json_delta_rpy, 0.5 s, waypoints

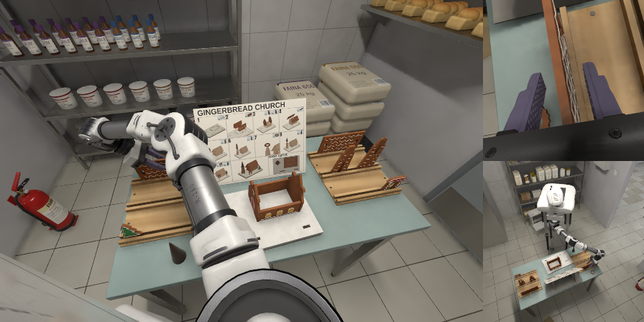R 618 470 95, 33 -55 -77, -86 -51 0, 40. Base. Head 19 47. Camera 245 26 637, 64 22 -73, 32 -95 0

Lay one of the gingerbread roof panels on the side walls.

{"arm": {"position": {"x": 0.0, "y": -1.1, "z": -2.0}, "grip": 0.07}, "base": {"forward": -0.1, "left": 0.1, "turn_left": 0.0}}
